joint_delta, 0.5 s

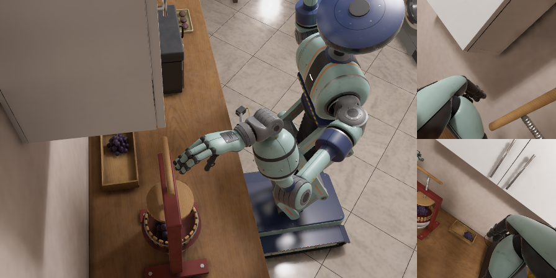R joints 167 2 -94 44 -59 116 -132, 315 -3 734, 0 0 -100, 100 0 0, 96, tips 15 -12 123, 21 106 124, 4 106 125, -13 107 122. L joints 80 41 -15 95 18 -88 18, 637 452 557, 65 28 -70, -66 -23 -71, 96, tips 15 15 122, 21 -105 125, 4 -109 124, -13 -109 120. Torso joints 461. Camera 731 1001 1450, -13 -57 -81, -98 17 4

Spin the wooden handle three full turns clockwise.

R500500500499500500500500 L504496497483488511504500t500499500i501496498m500501500r500500500
